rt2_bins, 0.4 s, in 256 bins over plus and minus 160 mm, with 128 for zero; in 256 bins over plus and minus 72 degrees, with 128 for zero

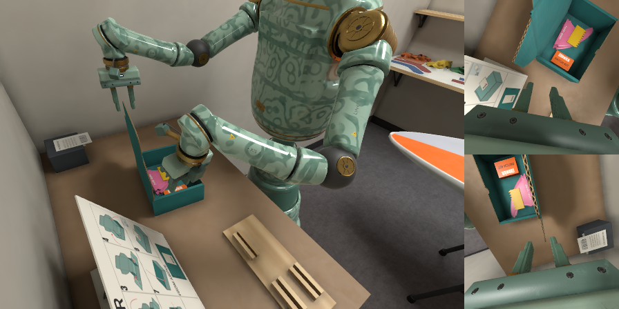R 587 -119 1025, 1 4 -100, 100 10 1, 34. L 500 224 966, 19 -27 -94, -91 -41 -6, 34. Base. Camera 585 665 1422, -36 -69 -62, -91 40 8

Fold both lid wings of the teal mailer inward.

0 128 128 128 128 128 128 176 164 139 148 104 125 105 177 128 128 128
